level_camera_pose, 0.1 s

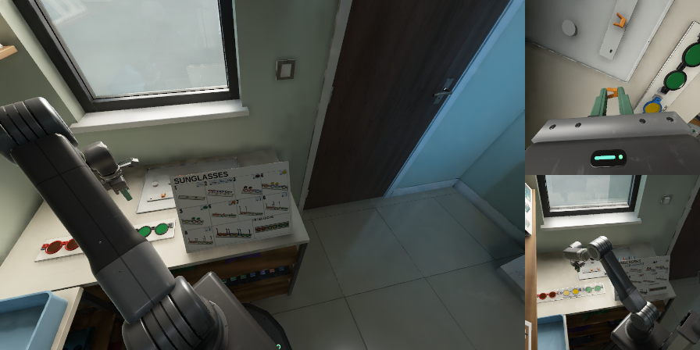R -565 689 559, 0 100 0, 65 0 -76, 19. Base. Head -46 45. Camera 777, 0 71 70, 100 0 0
R359672390500600500565500424019 B500500500 E500500

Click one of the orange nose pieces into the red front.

R351673383500600500590500456000
